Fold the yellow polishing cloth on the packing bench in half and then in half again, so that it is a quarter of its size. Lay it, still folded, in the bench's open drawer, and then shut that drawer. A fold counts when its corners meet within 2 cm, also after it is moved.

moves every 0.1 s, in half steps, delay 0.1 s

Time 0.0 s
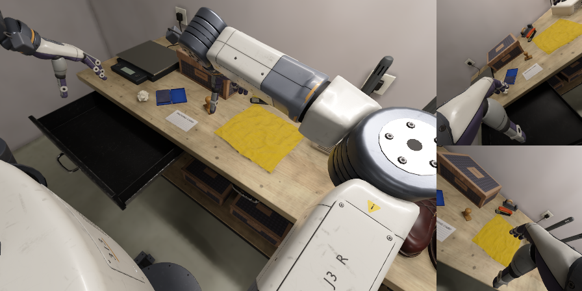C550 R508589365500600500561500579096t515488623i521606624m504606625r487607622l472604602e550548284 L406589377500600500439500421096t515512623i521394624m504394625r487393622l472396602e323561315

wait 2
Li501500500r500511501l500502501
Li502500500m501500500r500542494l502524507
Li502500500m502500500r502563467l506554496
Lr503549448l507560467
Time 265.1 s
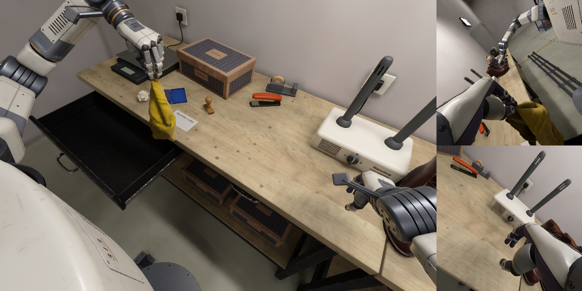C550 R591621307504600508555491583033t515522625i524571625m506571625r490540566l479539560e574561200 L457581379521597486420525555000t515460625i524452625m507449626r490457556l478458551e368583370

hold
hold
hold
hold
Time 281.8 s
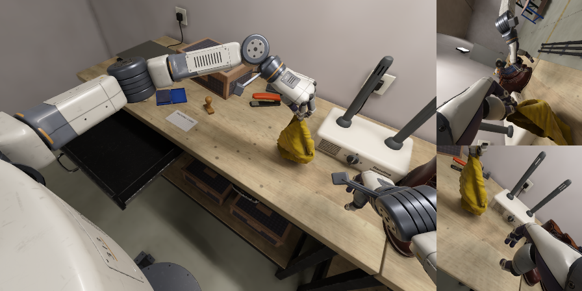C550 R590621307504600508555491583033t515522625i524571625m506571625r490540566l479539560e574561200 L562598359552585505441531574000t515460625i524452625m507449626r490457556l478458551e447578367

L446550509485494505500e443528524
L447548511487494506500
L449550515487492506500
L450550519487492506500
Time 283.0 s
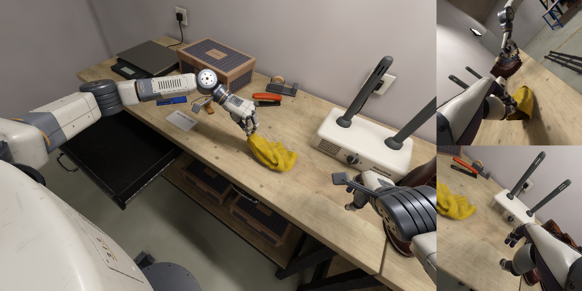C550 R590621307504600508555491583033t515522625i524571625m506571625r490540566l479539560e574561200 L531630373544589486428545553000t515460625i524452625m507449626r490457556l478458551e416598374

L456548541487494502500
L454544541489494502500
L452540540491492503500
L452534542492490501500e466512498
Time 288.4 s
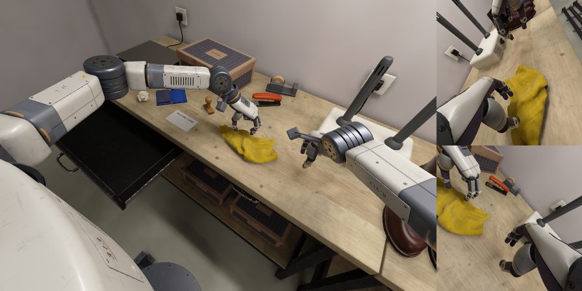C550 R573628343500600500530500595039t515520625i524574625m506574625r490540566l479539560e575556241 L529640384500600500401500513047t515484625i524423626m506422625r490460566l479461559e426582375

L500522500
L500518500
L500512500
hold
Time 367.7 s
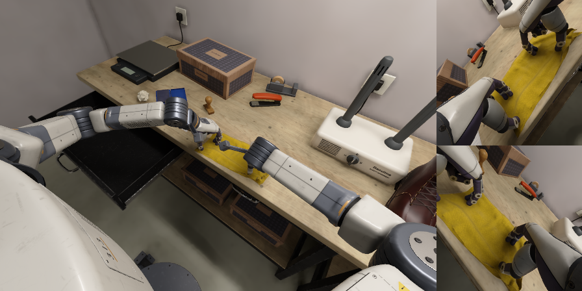C550 R535650351500600501530499595047t515516624i524578626m506578625r490540566l479539560e571578260 L496650374499600500416499446047t515484624i523422625m506423625r490460566l479461560e394617366

R523502472
R521502471502500500500e512494468
R519502471 Li500501500
R519502471
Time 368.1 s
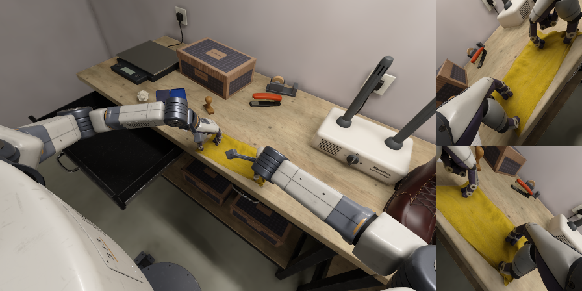C550 R540650346501600503530497595046t515517624i524578626m506578625r490540566l479539560e574578253 L496650374499600500416499446047t515484624i523422625m506423625r490460566l479461560e394617366

R517502471
R519502471
R521502471t499498500 Li500502500
R523502472
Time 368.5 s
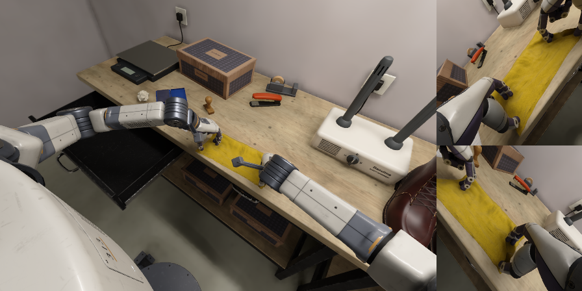C550 R544650339500600503530497595046t516517624i524578626m506578625r490540566l479539560e576578246 L496650374499600500416499446047t515484624i523422625m506423625r490460566l479461560e394617366

R525500474t499498500
R526500478
R526494480
R524490480t500501500e505484470
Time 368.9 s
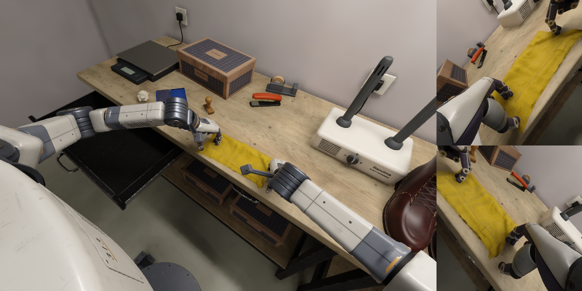C550 R549650334500600503530497595047t515515624i524578626m506578625r490540566l479539560e577577239 L496650374499600500416499446047t515484624i524423625m506423625r490460566l479461560e394617366

R522482482t500501500
R517476485
R517472487
R516472489 Li501501499
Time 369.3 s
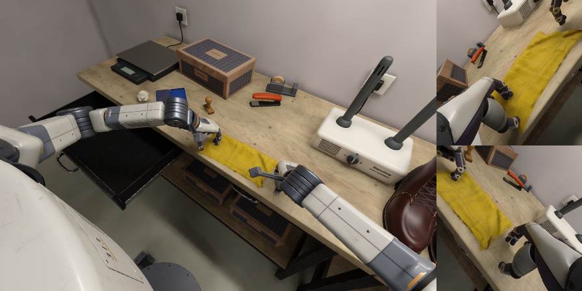C550 R554646330500600503530497595047t515516624i524578626m506578625r490540566l479539560e578574233 L496650374499600500416499446047t515484624i524423625m506423625r490460566l479461560e394617366

R514474490
R512478490
R507488493 Li500499500m500499500
R504494499 Li499499501m500499501
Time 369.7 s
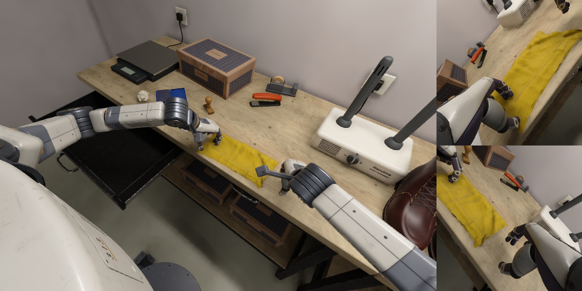C550 R556641328500600503530497595047t515516624i524578626m506578625r490540566l479539560e578572229 L496650374499600500416499446046t515484624i525424624m507423625r490460566l479461560e394617366

hold
hold
Li500499500
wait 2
R502502502
Lm499499500
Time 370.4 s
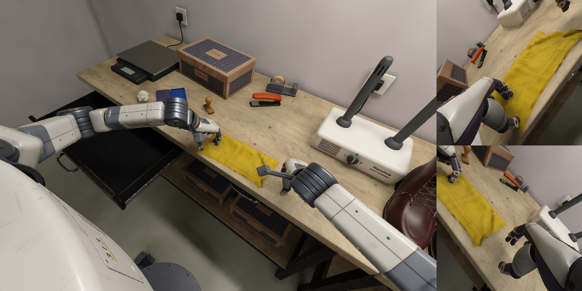C550 R556641328500600503530497595047t515516624i524578626m506578625r490540566l479539560e578571228 L496650374499600500416499446047t515484624i524423625m507422625r490460566l479461560e394617366

Li500499500
hold
L500504502
Li500499501m500499501
R507498493t500505500i500495500m500495500 L500494502t500495500i500504500m501504500
R520494481500498502500 L502476500i500505500m501505500
R537486464501498506500t500505500i500494500m500495500 L511458496500504500500t500495500i500506500m500505500
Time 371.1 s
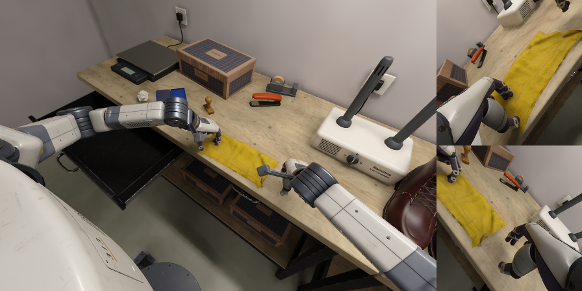C550 R557641328501600503530497595044t515517624i524577626m506577625r490540566l479539560e578571227 L496650374499600500416499446045t515483624i524423626m506423625r490460566l479461560e394617366

R554480447500498510500t500501500i500499500m500499500 L525446486500512500500t500498500i500501500m500501500
R564476436501496514500t500506499i500497499m500497499r500500498l500500498e491486415 L538454478500522500500t500494499i500503499m500503499r500499499l500499498
R567474435501496514500t500501500i500498500m500499500r500501500l500500499 L547472476500530500500t500499500i500502500m500501500r500499500l500500499
R557478443502496511500t500505499i500496499m500497499r500500499l500500499 L549490474500534500500t500495499i500504499m500503499r500500499l500500499
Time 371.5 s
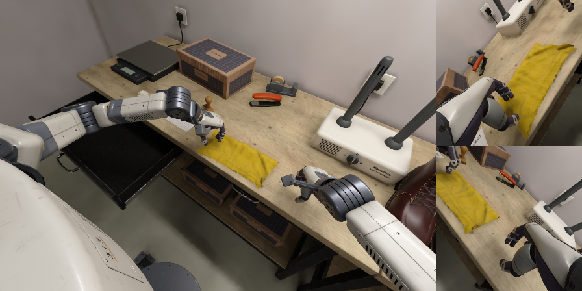C550 R567637318494600503528499596035t515522624i524571625m506572625r490540566l479539559e578569213 L500641372499600500411499453035t515478624i524428625m506428625r490460566l479461559e399614368

R542486459501498508500t500499500i500501500m500500501r500500501l500500501 L549498474498536500500t500499500i500499500m500501500r500500501l500500501
R525490476 L549498474498538500500t500501500
R512496490 L551498475500538500500i500498501m500499501
L551498475500536500500
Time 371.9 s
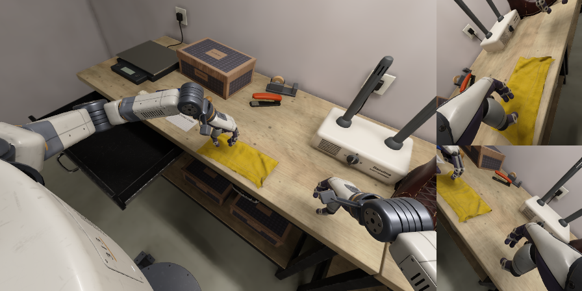C550 R576633308487599504527500596032t515524624i524570625m506571626r490540566l479539559e575569202 L511639366498600499402498478031t515475624i524429625m506430625r490460566l479461559e408612369

Rm500500499 L549500474500536500500
L550500472500536500500
L550498472500536500500
L550498472500536500500
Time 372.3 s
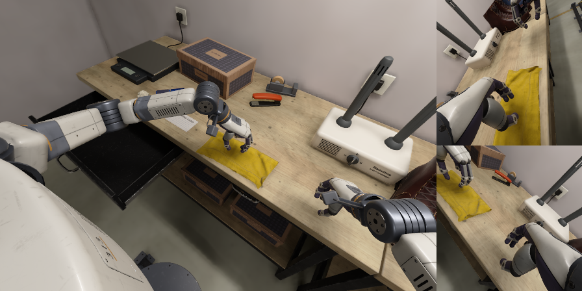C550 R576633308487599504527500596033t515523624i524571625m506571625r490540566l479539560e575569202 L521639361498600500400498505033t515477624i524429626m506429625r490460566l479461560e419611368

L551498475498538500500
L551498475498538500500
L549498474500536498500
L548500472500536498500
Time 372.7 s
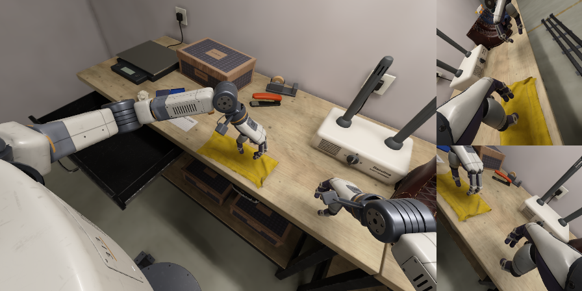C550 R576633308487599504527500596033t515523624i524571625m506571625r490540566l479539560e575569202 L532638355498600500405498532033t515477624i524429626m506429625r490460566l479461560e432608365

L547498474500534500500
L540498479500530500500
L531498485500522500500
L518500491500512500500
